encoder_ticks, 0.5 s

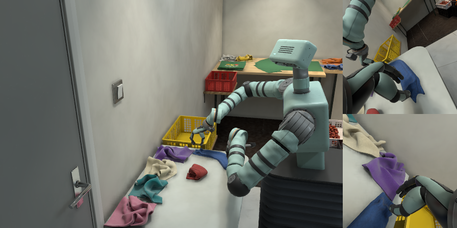R joints 67 58 -76 105 54 -73 102, 547 -194 170, 2 0 -100, 100 -5 2, 29, tips 13 18 104, 17 60 105, 3 60 105. L joints 44 26 -60 123 56 -88 51, 336 -51 172, 1 -3 -100, -49 87 -3, 29, tips 13 -18 104, 18 -60 105, 3 -60 105. Torso joints 226. Base. Camera 160 1434 997, 29 -89 -36, -95 -30 -3
2814,2711,1178,3247,2668,1212,3208,29,13,18,104,17,60,105,3,60,105,2549,2345,1366,3445,2683,1049,2627,29,13,-18,104,18,-60,105,3,-60,105,226,0,0,2048

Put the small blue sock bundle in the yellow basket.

2841,2769,1201,3359,2763,1079,3317,29,13,18,105,17,60,105,3,60,106,2580,2422,1430,3554,2802,939,2745,30,13,-18,104,18,-61,106,3,-61,105,226,0,0,2048
